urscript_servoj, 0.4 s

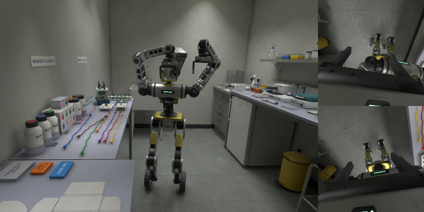R joints 154 8 -101 79 -27 102 -109, 278 18 352, 0 0 -100, 0 -100 0, 110. L joints 16 147 29 95 -22 115 -151, 220 260 396, 0 0 -100, 0 -100 0, 110. Torso joints 312. Base. Camera 1742 156 489, -96 -13 -24, -15 99 3
servoj([2.6955, 0.1345, -1.7648, 1.3718, -0.4759, 1.7836, -1.8954]) # right
rq_move(0) # right
servoj([0.2804, 2.5594, 0.4982, 1.6540, -0.3766, 2.0083, -2.6299]) # left
rq_move(0) # left
set_torso([0.312])
set_base([0.000, 0.000, 0.0000])

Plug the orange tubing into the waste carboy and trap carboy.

servoj([2.6945, 0.1343, -1.7650, 1.3707, -0.4755, 1.7843, -1.8958]) # right
servoj([0.2791, 2.5598, 0.4980, 1.6534, -0.3764, 2.0088, -2.6303]) # left
set_base([0.104, 0.000, -0.0005])
